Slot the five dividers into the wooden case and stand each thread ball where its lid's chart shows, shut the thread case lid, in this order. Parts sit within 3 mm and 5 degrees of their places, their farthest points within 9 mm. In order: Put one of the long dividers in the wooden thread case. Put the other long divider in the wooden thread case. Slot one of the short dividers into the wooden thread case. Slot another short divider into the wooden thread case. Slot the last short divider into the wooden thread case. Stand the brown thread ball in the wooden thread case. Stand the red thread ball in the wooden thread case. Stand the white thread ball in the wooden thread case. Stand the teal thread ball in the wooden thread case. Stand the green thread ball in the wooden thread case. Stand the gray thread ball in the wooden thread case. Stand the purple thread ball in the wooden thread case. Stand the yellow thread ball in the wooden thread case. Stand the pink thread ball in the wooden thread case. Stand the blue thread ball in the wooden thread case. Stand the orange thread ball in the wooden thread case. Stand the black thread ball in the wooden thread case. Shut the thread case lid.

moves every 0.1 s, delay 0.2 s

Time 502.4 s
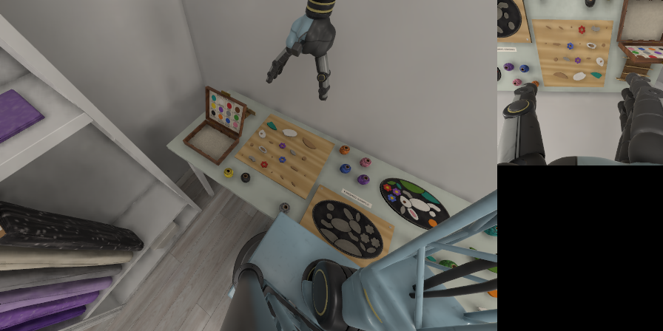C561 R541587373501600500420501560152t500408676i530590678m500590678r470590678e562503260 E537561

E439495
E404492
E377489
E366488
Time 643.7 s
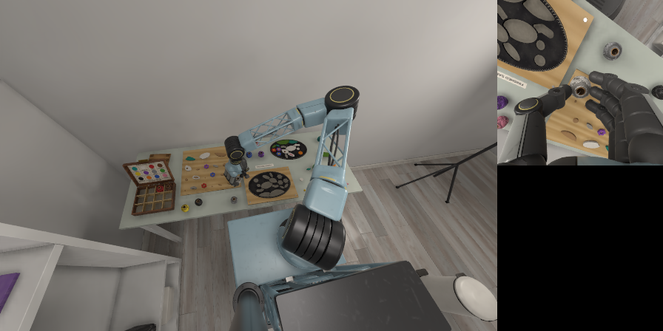C557 R478717367501600500418500442031t500473676i530524677m500528679r470522677e580607389 E488557

R443501497500498501500e445510513
R442501497e445510510
R442502496e445510507
R442500496e446509504
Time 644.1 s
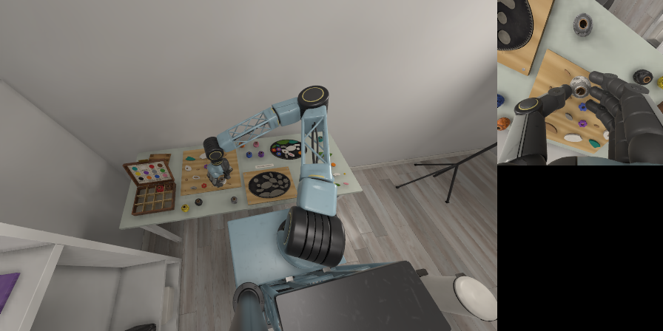C557 R457718366501600500419500441031t500473676i530524677m500528679r470522677e562611394 E488557

R443499496501499501500e446508501
R443500496e445509498
R442500496500499501500e447509496
R443500495500499501500e446507493
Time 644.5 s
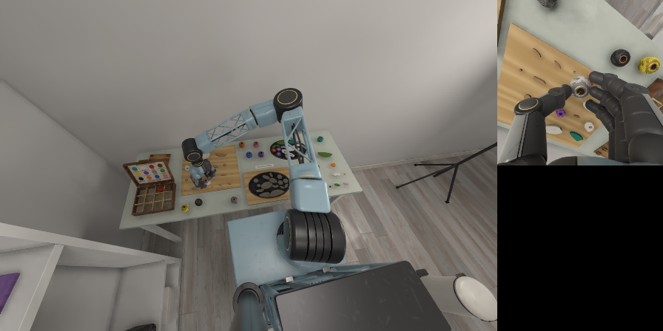C557 R430718364501600500420500440031t500473676i530524677m500528679r470522677e533615395 E488557

R443500496e448507491
R443500496501499501500e449509489
R443500496e448508486
R443501495e450508484
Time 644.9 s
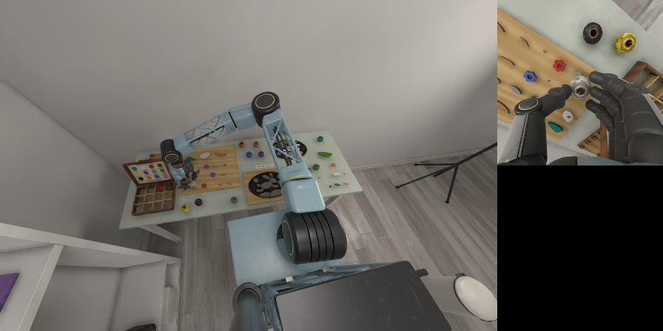C557 R409718363501600500421500439031t500473676i530524677m500528679r470522677e516617393 E488557

R442501495500499501500e449508481
R442501496e451509479
R443502496e450509476
R443503495e450511474
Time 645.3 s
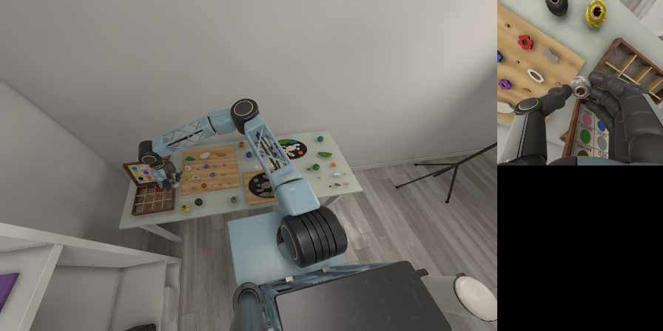C557 R383718361501600499422500438031t500473676i530524677m500528679r470522677e489622384 E488557

R444505495e451511470
R446507496501499501500e454514468
R455511497
R465513498
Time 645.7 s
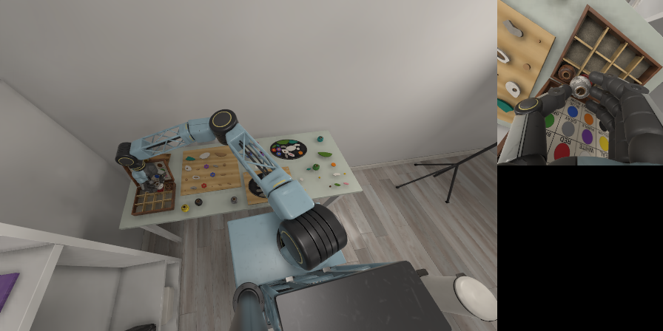C557 R362720359501600499422500438031t500473676i530524677m500528679r470522677e473626375 E488557

R480514500
R492513501
R499508502
hold
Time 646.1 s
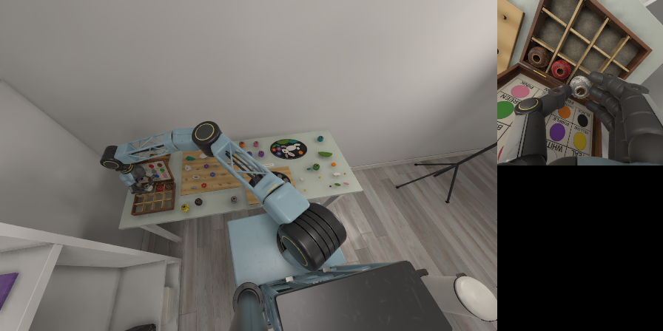C557 R347724358501600499422500437031t500473676i530524677m500528679r470522677e459630364 E488557

R501500500
hold
hold
hold
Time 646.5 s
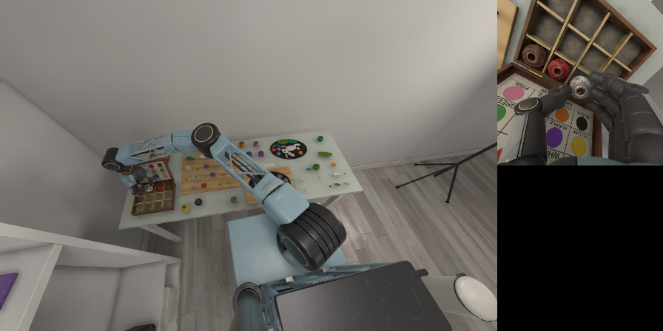C557 R346726358501600500422500437031t500473676i530524677m500528679r470522677e459631363 E488557

hold
R501499500
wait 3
R500504500
R500508500
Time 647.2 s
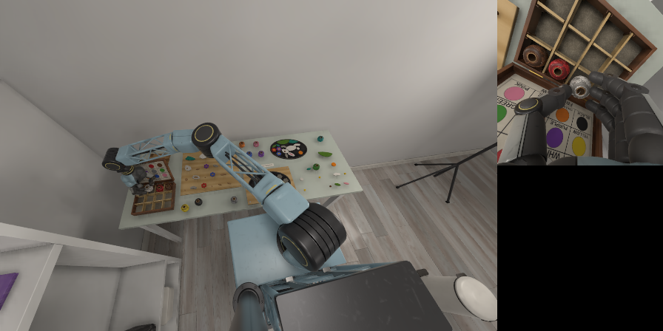C557 R347726358500600500422500437031t500473676i530524677m500528679r470522677e459631364 E488557

R500512499e499509498
R500514499e499512498
R500513500
R500509501
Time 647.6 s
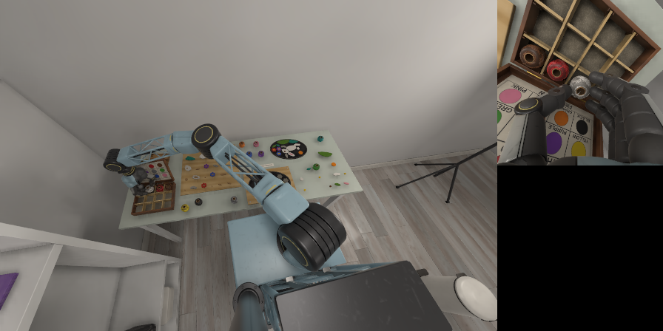C557 R347729358500600500422500437031t500473676i530524677m500528679r470522677e459633363 E488557

R500504500
hold
hold
Rt500502500m500496499
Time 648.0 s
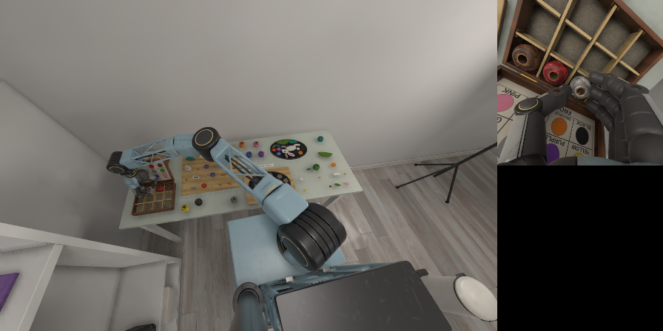C557 R346733358500600500422500437031t500473676i530524677m500528679r470522677e458636362 E488557

R501500499t500501500m500500501
R501499499t500499500i500501500m500501500r500501500
R501498499
R501492500t500499500i500502500m500501500r500502500
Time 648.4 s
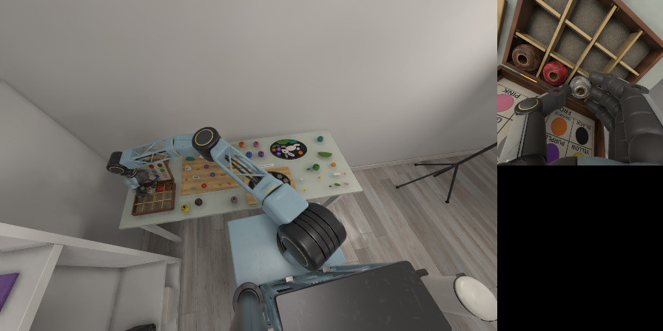C557 R346733358500600500422500437032t500473676i530524677m500528679r470522677e458636362 E488557

R503486500t500498500i500502500m500501500r500502500
R511482501t500495499i500506500m500504499r500506500
R523482502t500494500i500507501r500508501e522487520
R537484503e536488529
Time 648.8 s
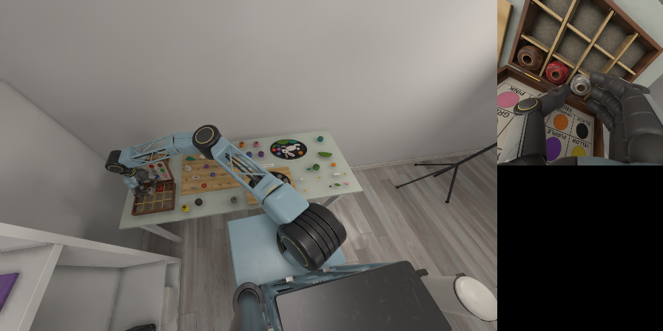C557 R347730358500600500422500437035t500471676i530526677m500530679r470524677e459634363 E488557

R548486505t500497500m500501500e544486533
R555488506500501500500r500502500e549484534
R557491507e551485532
R558494509e552490528
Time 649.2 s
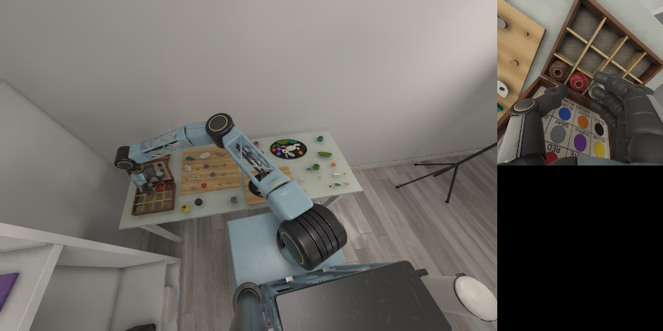C557 R363723359500600501422500437043t500466676i530532678m500533678r470531678e472628374 E488557

R558494511e551490524
R559497511e553491522
R558497512499501499500e553490519
R557496514i500501500e552490516
